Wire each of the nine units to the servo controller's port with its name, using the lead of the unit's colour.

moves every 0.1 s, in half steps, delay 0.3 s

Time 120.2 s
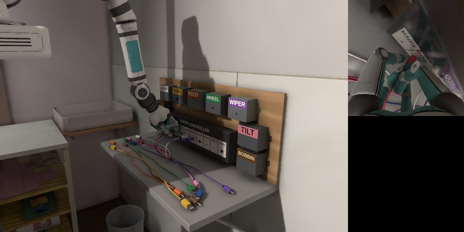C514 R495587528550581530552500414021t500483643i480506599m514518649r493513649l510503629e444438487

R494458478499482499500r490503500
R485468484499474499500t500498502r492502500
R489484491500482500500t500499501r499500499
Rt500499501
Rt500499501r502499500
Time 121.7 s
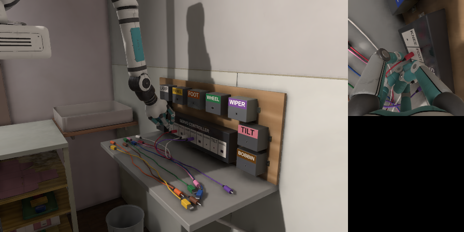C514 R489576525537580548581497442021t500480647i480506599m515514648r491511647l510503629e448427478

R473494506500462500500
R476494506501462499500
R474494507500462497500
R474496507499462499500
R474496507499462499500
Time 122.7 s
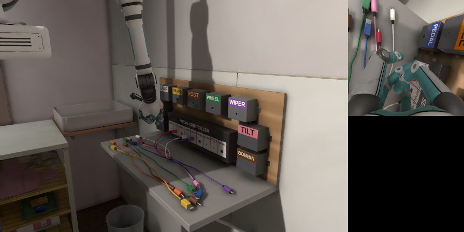C514 R474574530502581559600493506021t500480647i480506599m515514648r491511647l510503629e451426475

R473502509499462499500
R473504509499464499500
R473504509500464497500
R474506507500462497500
R474510507499462499500
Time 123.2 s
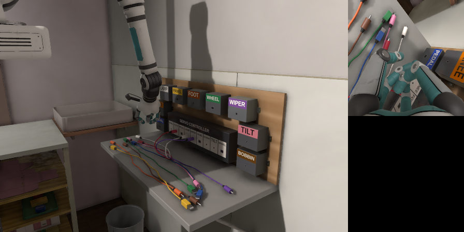C514 R466575533481581555590492544021t500480647i480506599m515514648r491511647l510503629e451429476

R477512507499462499500
R477514507500462497500
R478518506500462497500
R481520506499464499500
R484522504499464499500
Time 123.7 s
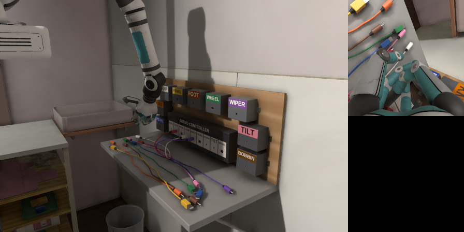C514 R459578536465582545569490572021t500480647i480506599m515514648r491511647l510503629e449434480

R487524504500462497500
R491528502500468497500
R493530501499478499500
R494526500500490500500
R500520500
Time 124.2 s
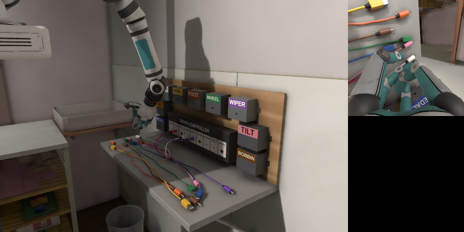C514 R454585537454583530540490591021t500480647i480506599m515514648r491511647l510503629e448444484

R503510500
R500504497500500500500
R499498499
hold
hold
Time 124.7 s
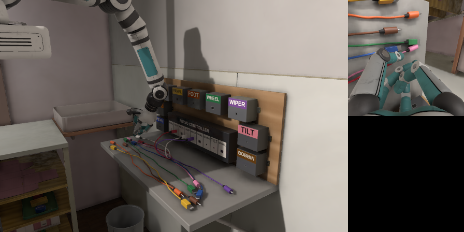C514 R454591538452584526533490594021t500480647i480506599m515514648r491511647l510503629e448450485

hold
hold
R500498497
hold
R501500499
hold
R500498497
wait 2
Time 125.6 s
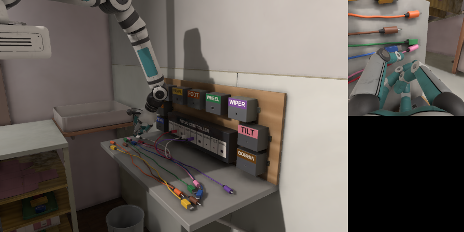C514 R454591538452584526533490594021t500480647i480506599m515514648r491511647l510503629e448450485

R498500486496504501500
R497506470489512502500
R498514459483518502500
R499520457483520502500
R497524467486516502500
R498524480493510501500
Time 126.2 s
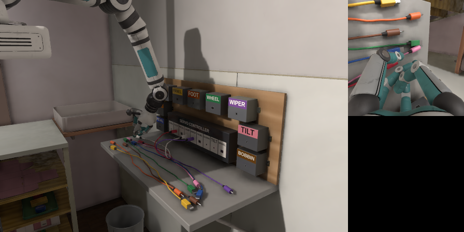C514 R454592535452584524537494593021t500480647i480506599m515514648r491511647l510503629e448450485

R502516493497504500500
R506506503
R508500509
R507498507r496504502
R504498504r494507504
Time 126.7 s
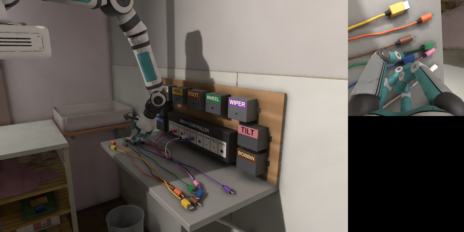C514 R454598529453586521548504588019t500480647i480506599m515514648r493510646l510503629e450453483

Rr491509505
Rr489510506
Rr488511506
Rr487511506
R500490503501500501500r487510506
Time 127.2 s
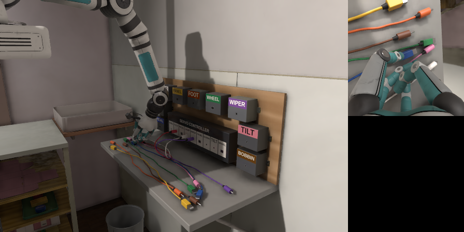C514 R455597531453586521548504588019t500480647i480506599m515514648r494510645l510503629e449454484

R498476507507500505500r486510506
R495472518514498509500r488507505
R493478528523498514500r498500501
R493486528523498514500r508494497
R495494521518500511500r511492495
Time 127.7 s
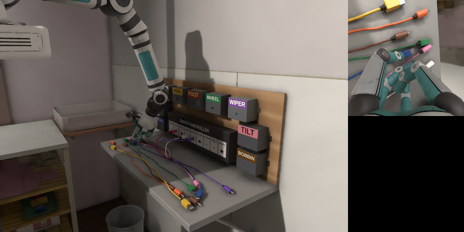C514 R455594532452584524548502588028t500479647i480506599m515514648r482519651l510503629e450452483

R497496514511500506500
Rr505497497
hold
hold
R487496506505500487500
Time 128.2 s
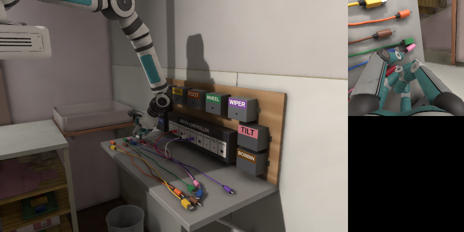C514 R453592539444575536547493588022t500479647i480506599m515514648r490513647l510503629e451456482

R474494519510500475500
R465494524511500468500
R465496524510500466500
R468502524510498466500
R471506521510498469500
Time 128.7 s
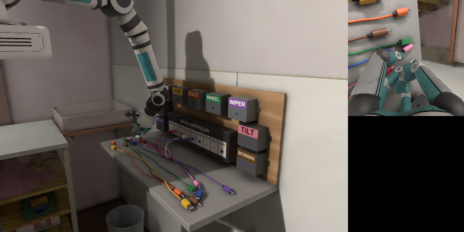C514 R450592542454579539546483587021t500479647i480506599m515514648r492512646l510503629e447449486

R478512512507500480500
R486516505503500489500
R489518497
R488512492
R485508489
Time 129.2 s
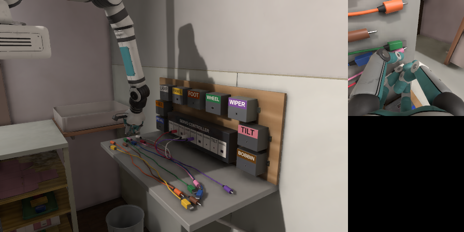C514 R444593548473585545539467586021t500479647i480506599m515514648r492512646l510503629e439444492

R481506485
R481504485t500498500
R486502488t500497501
R493500493
Rt500498501
